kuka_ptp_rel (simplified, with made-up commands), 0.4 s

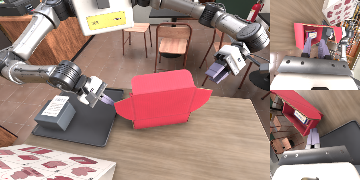R joints 68 36 -71 99 84 -58 23, 566 -65 1033, 20 62 -76, 60 -69 -41, 0. L joints 59 56 -52 81 119 -68 8, 605 320 1080, 23 -79 -56, -18 -60 78, 24. Torso joints 384. Camera 917 -16 1434, -68 10 -72, 23 97 -8

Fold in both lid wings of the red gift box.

R: PTP_REL {A1 0.88, A2 0.61, A3 0.98, A4 -2.52, A5 0.49, A6 2.54, A7 10.38}
L: PTP_REL {A1 5.68, A2 -6.57, A3 -2.95, A4 -12.96, A5 -8.32, A6 -11.09, A7 -23.56}
